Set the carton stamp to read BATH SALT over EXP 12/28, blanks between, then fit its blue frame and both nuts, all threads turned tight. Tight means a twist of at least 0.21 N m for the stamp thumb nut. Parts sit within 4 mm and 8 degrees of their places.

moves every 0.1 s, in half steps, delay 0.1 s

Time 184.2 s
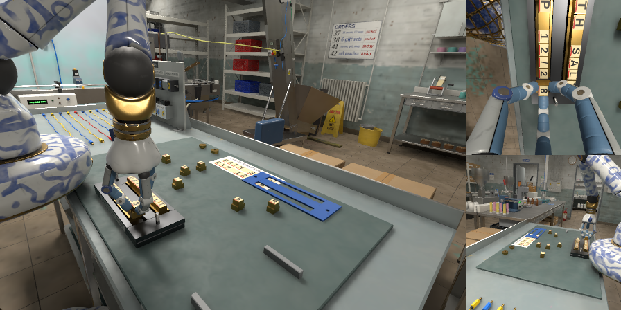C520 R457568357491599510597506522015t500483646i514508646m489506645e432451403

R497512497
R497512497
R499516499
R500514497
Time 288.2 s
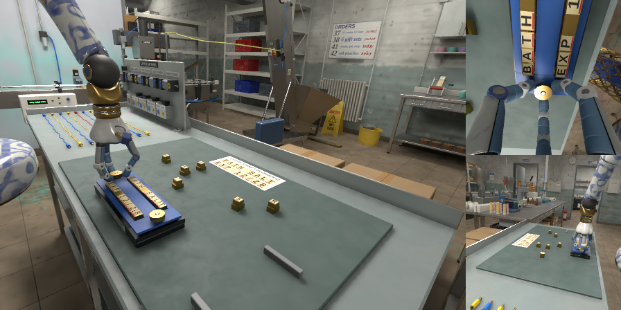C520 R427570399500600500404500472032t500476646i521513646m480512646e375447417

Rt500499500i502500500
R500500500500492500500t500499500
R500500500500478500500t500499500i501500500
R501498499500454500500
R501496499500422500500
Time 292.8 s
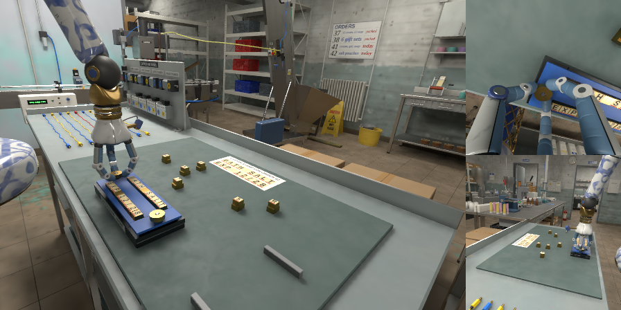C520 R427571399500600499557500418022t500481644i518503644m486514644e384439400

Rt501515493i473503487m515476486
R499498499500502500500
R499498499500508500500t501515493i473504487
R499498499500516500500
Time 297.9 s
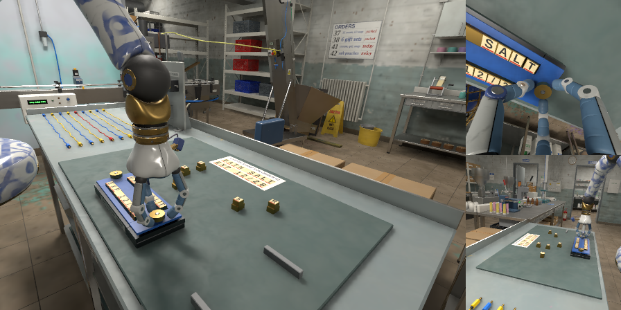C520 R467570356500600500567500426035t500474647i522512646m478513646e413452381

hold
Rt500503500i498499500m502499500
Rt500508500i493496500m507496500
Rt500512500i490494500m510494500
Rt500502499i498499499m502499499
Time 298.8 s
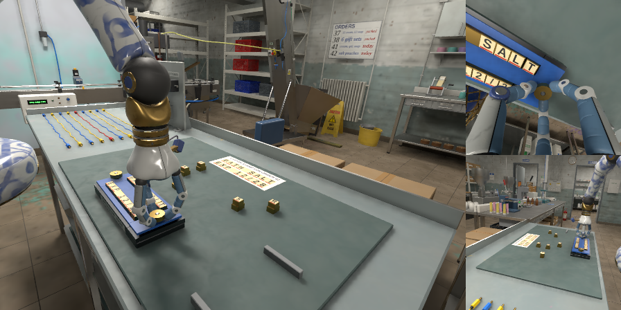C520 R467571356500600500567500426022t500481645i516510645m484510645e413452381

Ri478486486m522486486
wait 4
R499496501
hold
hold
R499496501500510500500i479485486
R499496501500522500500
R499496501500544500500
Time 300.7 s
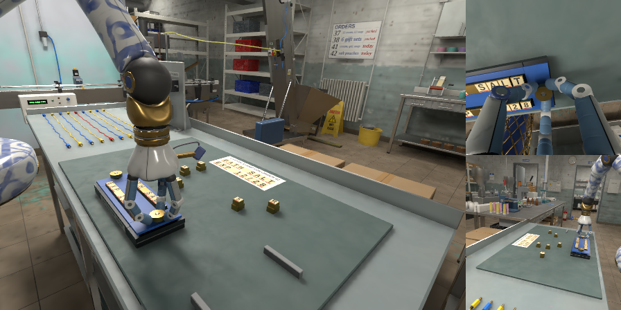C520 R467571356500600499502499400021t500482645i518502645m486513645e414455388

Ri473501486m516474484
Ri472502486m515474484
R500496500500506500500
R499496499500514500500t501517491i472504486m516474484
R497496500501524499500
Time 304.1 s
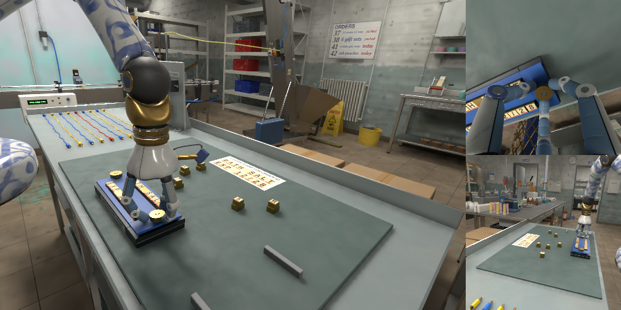C520 R467570356500600500478500402032t500476645i522508645m479514646e413456390

R504446499500496500500t500491502i507509502m492503501
R511424500500488500500t500495501i503504501m496501501
R531402500500466500500t500492501i507504500m493504500e474472492
R549392498500444500500t500498500i502501500m498501500
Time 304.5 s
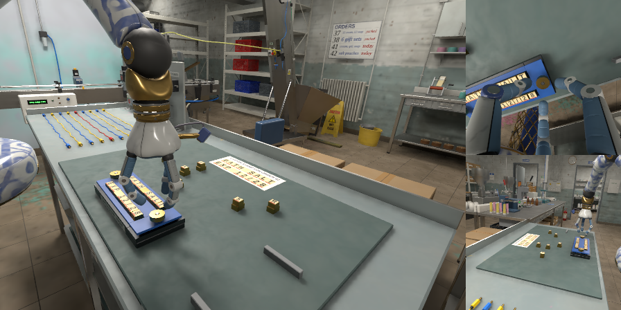C520 R470555356500600500489500401046t500469647i527515647m473516647e408450389

R564404498499428501500t500493500i506504500m494503500
R568428496499424501500t500498500i502501500m498501500
R555456498500438503500t500493500i506504500m494503500
R535478498501458501500t500490500i509506500m491505500
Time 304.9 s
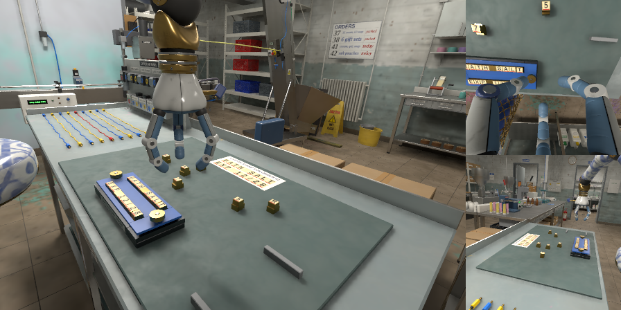C520 R482539356500600499538500407057t500463647i532518647m468518647e410450383

R516492498501480499500t500485500i513508500m486508500
Rt500483500i515509500m484509500
R500500500500500500500t500482500i516509500m484509500
Rt500483500i516509500m485509500
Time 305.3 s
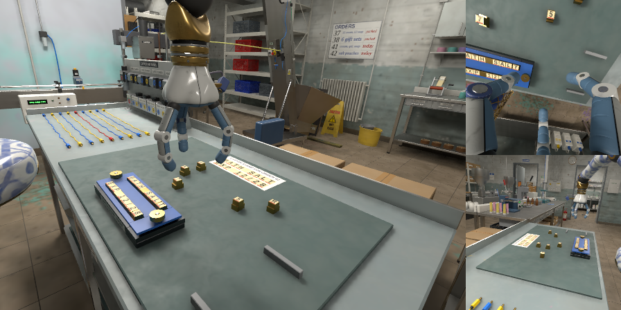C520 R484538355500600500546500411096t500443647i548528647m451528647e411450382

hold
Ri506503499
hold
hold
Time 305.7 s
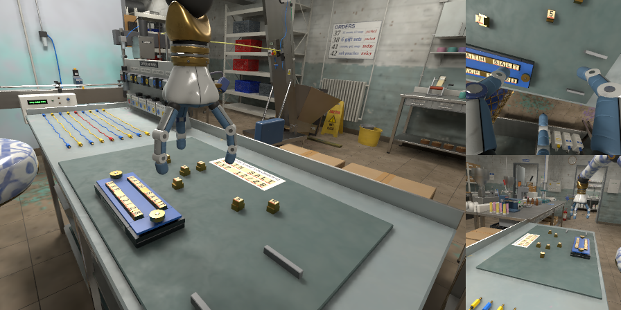C520 R484538355500600500546500411119t500432647i559534647m442534647e412450382

hold
hold
hold
hold
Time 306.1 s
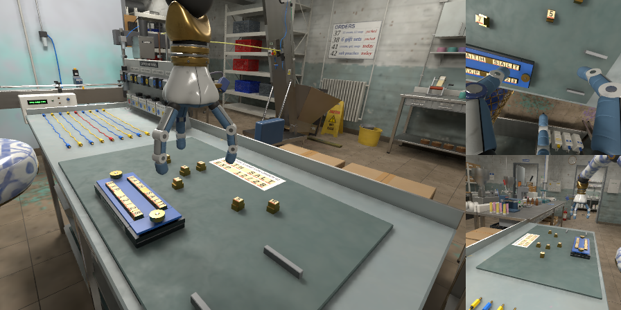C520 R484538355500600500546500411119t500432647i559534646m442534647e412450382

hold
hold
hold
hold
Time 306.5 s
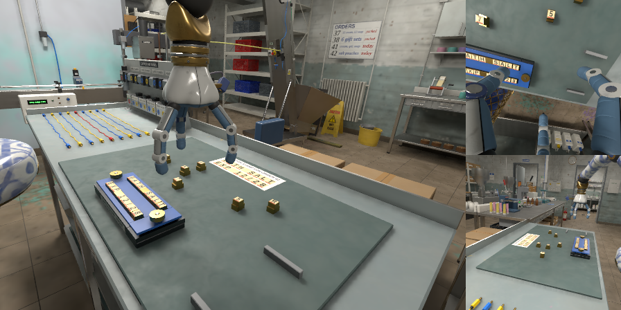C520 R484538355500600500546500411119t500432647i559534646m442534647e412450382

done
